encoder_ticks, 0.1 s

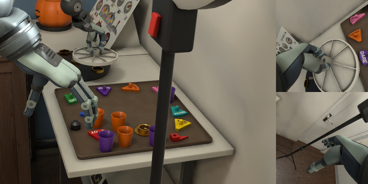R joints 156 -15 -73 107 -73 -24 -2, 425 -365 357, 0 0 -100, 100 0 0, 81, tips 13 -10 103, 18 89 104, 3 90 105, -11 90 102. L joints 155 16 -52 131 -10 16 2, 327 514 122, 0 0 -100, -63 -78 0, 19, tips 13 -22 104, 20 -55 105, 5 -54 105, -9 -36 47. Torso joints 703. Base. Camera 583 -973 707, -6 90 -44, 99 9 6
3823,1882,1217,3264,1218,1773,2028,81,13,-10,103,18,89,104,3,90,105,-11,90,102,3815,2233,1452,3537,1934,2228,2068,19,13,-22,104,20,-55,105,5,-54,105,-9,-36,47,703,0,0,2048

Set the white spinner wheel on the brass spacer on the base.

3823,1882,1218,3265,1219,1774,2028,81,13,-10,103,18,89,104,3,90,105,-11,90,102,3802,2252,1303,3500,1795,2188,1977,4,15,-40,98,18,-44,102,5,-46,102,-9,-36,47,703,0,0,2048
